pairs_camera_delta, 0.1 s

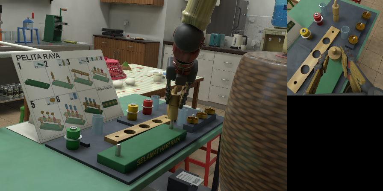R 108 14 1036, -6 63 78, 99 11 -2, 32. Camera 410, 9 -96 -25

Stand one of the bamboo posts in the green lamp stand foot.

position x=+0 y=+5 z=+1 grip=-9
